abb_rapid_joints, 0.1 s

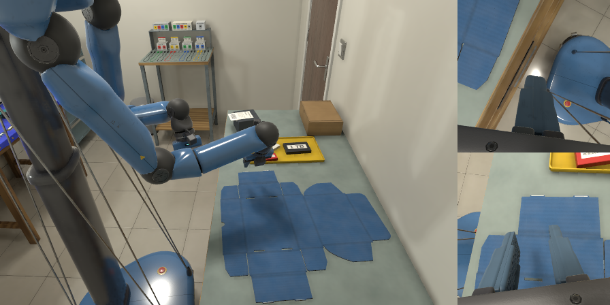R joints -15 19 81 35 -95 101, 521 30 124, -8 56 -82, 99 14 0, 35. L joints -35 -16 125 11 -90 134, 317 2 122, 15 -33 -93, -98 -14 -11, 0. Torso joints 816. Base. Camera 357 -832 745, 8 83 -55, 99 -12 -3
T_ROB_R: MoveAbsJ [-14.6,19.1,81.0,34.7,-94.5,101.0], vmax, fine, tool0;
T_ROB_R: g_MoveTo 34.5;
T_ROB_L: MoveAbsJ [-34.9,-16.3,125.4,10.6,-90.4,133.8], vmax, fine, tool0;
T_ROB_L: g_MoveTo 0.0;
Set_torso [816.5];
Set_base [0.0,0.0,0.0];

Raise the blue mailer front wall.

T_ROB_R: MoveAbsJ [-14.6,19.0,81.1,34.7,-94.5,101.0], vmax, fine, tool0;
T_ROB_L: MoveAbsJ [-35.0,-16.4,125.4,10.6,-90.5,133.8], vmax, fine, tool0;
Set_base [30.4,-15.2,-4.7];
